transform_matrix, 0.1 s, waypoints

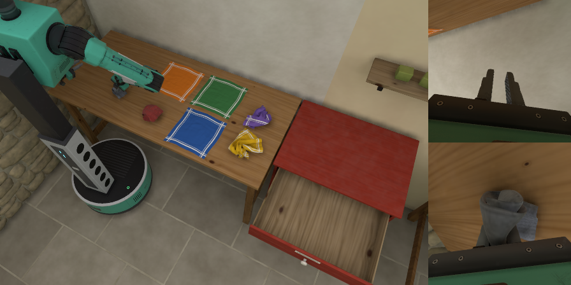R 359 -74 838, 13 49 -86, -24 -83 -50, 17. L 362 158 991, 94 -31 -13, 34 85 40, 20. Base. Camera -707 -1181 2385, 48 20 -85, 33 -94 -4
right matrix: 0.961 -0.242 0.132 0.359 -0.276 -0.829 0.487 -0.074 -0.009 -0.504 -0.864 0.838; gripper: 0.017
left matrix: 0.013 0.340 0.940 0.362 0.424 0.850 -0.313 0.158 -0.906 0.403 -0.133 0.991; gripper: 0.020
base: 0.000 0.000 0.000

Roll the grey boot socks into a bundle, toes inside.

right matrix: 0.961 -0.243 0.131 0.358 -0.276 -0.830 0.485 -0.076 -0.009 -0.502 -0.865 0.839; gripper: 0.015
left matrix: 0.013 0.340 0.940 0.363 0.423 0.850 -0.313 0.158 -0.906 0.402 -0.133 0.991
base: 0.000 0.001 0.000
